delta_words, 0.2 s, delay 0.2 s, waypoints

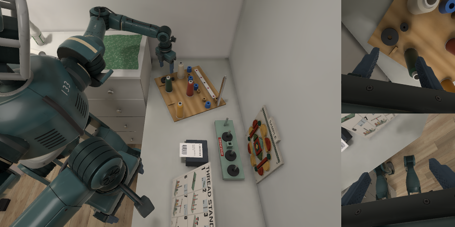R -123 484 104, 0 100 0, -41 0 -91, 110. L -49 731 827, 0 100 0, 72 0 -70, 68. Base. Camera 858, -3 82 57, 100 4 0

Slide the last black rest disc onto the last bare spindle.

R right 0 L left 13 down 40 away 17 ccw 4 B500500500
